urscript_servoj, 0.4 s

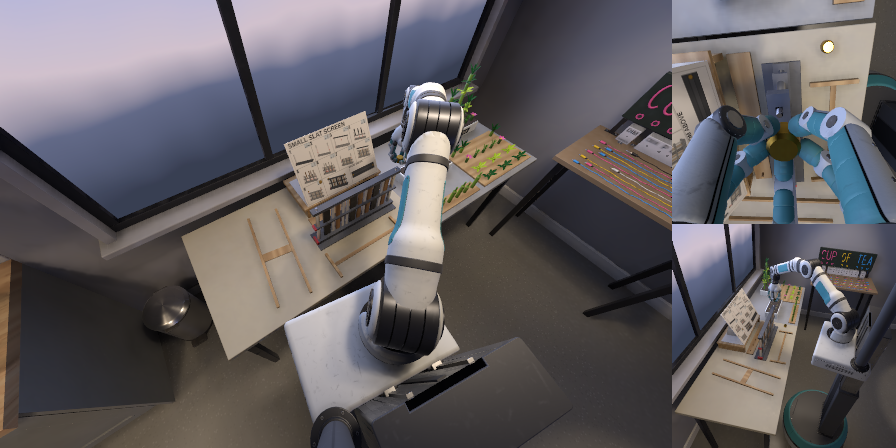R joints 36 57 60 0 63 -166, 625 -405 309, -1 0 -100, -65 76 1, 23, tips 0 -20 146, 19 -6 146, 12 16 145, -12 16 146, -20 -6 146. Torso joints 861. Base. Camera 8 155 1015, 50 -22 -83, -41 -91 0
servoj([0.6224, 0.9874, 1.0530, 0.0003, 1.1056, -2.9024])
rq_move(217)
set_thumb([0.000, -0.020, 0.146])
set_index([0.019, -0.006, 0.146])
set_middle([0.012, 0.016, 0.145])
set_ring([-0.012, 0.016, 0.146])
set_little([-0.020, -0.006, 0.146])
set_torso([0.861])
set_base([0.000, 0.000, 0.0000])

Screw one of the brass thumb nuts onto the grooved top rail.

servoj([0.6181, 0.9957, 1.0387, 0.0023, 1.1044, -2.9338])
rq_move(241)
set_thumb([0.000, -0.013, 0.143])
set_index([0.009, -0.005, 0.141])
set_middle([0.006, 0.008, 0.141])
set_ring([-0.005, 0.009, 0.141])
set_little([-0.010, -0.004, 0.141])
set_base([0.000, 0.000, 0.0001])
